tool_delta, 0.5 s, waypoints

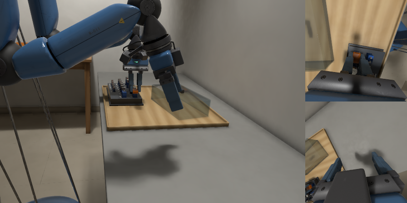R 71 183 590, 41 91 8, -7 12 -99, 94. L -53 274 952, 3 99 -15, -97 0 -22, 21. Base. Camera 1121, 2 32 95, 100 -7 0

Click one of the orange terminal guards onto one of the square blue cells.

R500500500 L498500510500499501479 B500500500
